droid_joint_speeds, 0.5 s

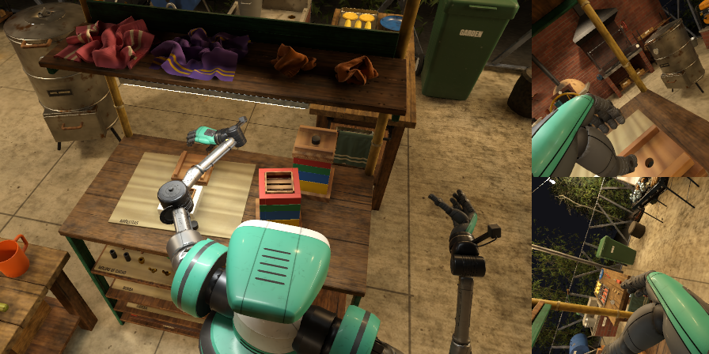R joints 28 50 20 127 -119 64 -61, 524 -292 397, 63 77 10, 75 -56 -36, 96, tips 15 -12 123, 21 106 124, 4 106 125, -13 107 122, -28 104 102. L joints 90 54 -77 65 19 -102 95, 587 590 166, 4 44 -90, 6 -90 -44, 49, tips 15 -15 125, 21 -78 125, 4 -79 125, -13 -79 121, -27 -81 109. Torso joints 237. Base. Camera -356 -197 1264, 60 32 -73, 47 -89 0

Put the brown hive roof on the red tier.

[0.00, 0.00, 0.00, 0.00, 0.00, 0.00, 0.00, 0.00, 0.000, 0.000, 0.000, 0.000, 0.000, 0.000, 0.000, 0.000, 0.000, 0.000, 0.000, 0.000, 0.000, 0.000, 0.000, -0.21, -0.05, 0.02, -0.05, 0.00, 0.05, 0.50, 0.49, 0.000, 0.000, 0.000, 0.000, 0.000, 0.000, 0.000, 0.000, 0.000, 0.000, 0.000, 0.000, 0.000, 0.000, 0.000, 0.000, 0.000, 0.000, 0.000]
